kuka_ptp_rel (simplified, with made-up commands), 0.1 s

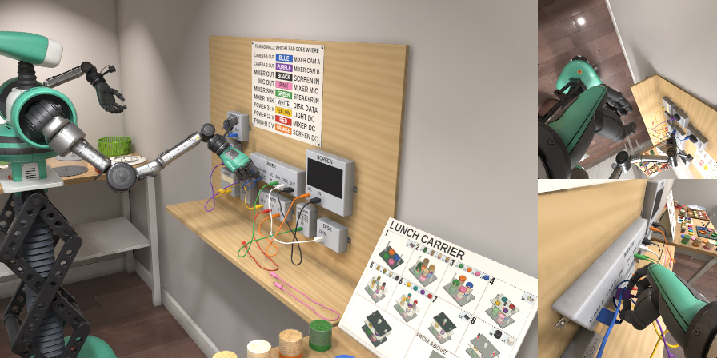R joints 39 24 -5 79 -10 -82 90, 636 -443 217, 54 5 -84, 9 -100 0, 8, tips 15 31 107, 18 62 110, 6 45 63, -10 43 56, -22 42 50. L joints -21 83 44 120 117 -75 134, 405 253 408, 35 -91 -21, -10 -25 96, 20, tips 15 -29 124, 21 -64 125, 4 -65 125, -12 -65 122, -28 -67 109. Torso joints 390. Base. Camera -285 -2025 737, 51 82 -28, 85 -53 1

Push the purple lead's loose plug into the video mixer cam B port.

R: PTP_REL {A1 -0.30, A2 0.08, A3 0.11, A4 0.38, A5 0.06, A6 -0.09, A7 -0.02}
R: GRIP(0.0)
L: GRIP(20.3)
